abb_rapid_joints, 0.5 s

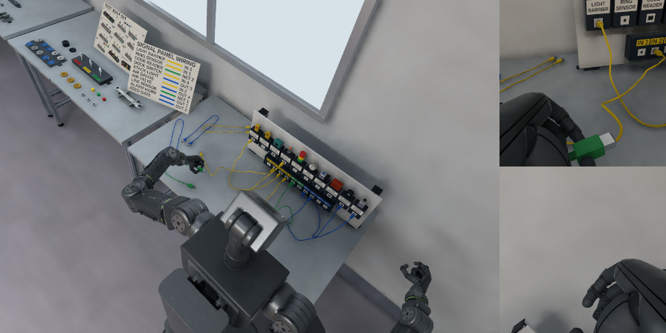R joints -11 55 33 113 84 -43 62, 507 -401 388, 56 79 -26, 82 -58 0, 14, tips 14 21 90, 15 58 92, 5 36 63, -8 34 55, -18 33 50. L joints -22 57 18 74 111 -50 -23, 404 521 81, 13 -57 -81, -97 -22 0, 5, tips 14 -26 90, 15 -49 92, 5 -38 53, -8 -36 47, -18 -35 43. Torso joints 799. Base. Camera -243 -170 1390, 51 33 -79, 67 -73 13
T_ROB_R: MoveAbsJ [-11.0,55.4,33.0,113.0,83.8,-42.6,61.7], vmax, fine, tool0;
T_ROB_R: g_MoveTo 13.8;
T_ROB_R: Set_thumb [14.0,20.8,90.2];
T_ROB_R: Set_index [14.6,58.0,91.9];
T_ROB_R: Set_middle [5.0,36.4,62.8];
T_ROB_R: Set_ring [-8.5,33.8,55.5];
T_ROB_R: Set_little [-18.3,32.8,50.2];
T_ROB_L: MoveAbsJ [-21.5,57.3,17.7,73.9,111.1,-49.7,-22.5], vmax, fine, tool0;
T_ROB_L: g_MoveTo 4.8;
T_ROB_L: Set_thumb [14.2,-25.8,90.4];
T_ROB_L: Set_index [15.2,-48.6,92.1];
T_ROB_L: Set_middle [5.3,-37.8,52.5];
T_ROB_L: Set_ring [-8.2,-36.3,46.8];
T_ROB_L: Set_little [-18.1,-34.8,42.8];
Set_torso [799.2];
Set_base [0.0,0.0,0.0];

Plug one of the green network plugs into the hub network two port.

T_ROB_R: Set_thumb [14.3,20.1,90.3];
T_ROB_R: Set_middle [5.0,36.4,62.7];
T_ROB_R: Set_ring [-8.5,33.8,55.3];
T_ROB_R: Set_little [-18.1,32.8,50.3];
T_ROB_L: MoveAbsJ [-21.6,57.3,18.0,73.7,111.2,-50.0,-22.8], vmax, fine, tool0;
T_ROB_L: g_MoveTo 0.0;
T_ROB_L: Set_thumb [15.2,-30.9,88.3];
T_ROB_L: Set_index [16.2,-43.5,89.1];
T_ROB_L: Set_middle [5.3,-37.8,53.5];
T_ROB_L: Set_ring [-8.3,-35.8,47.2];
T_ROB_L: Set_little [-17.9,-34.8,42.8];
Set_base [-0.1,-0.2,0.0];
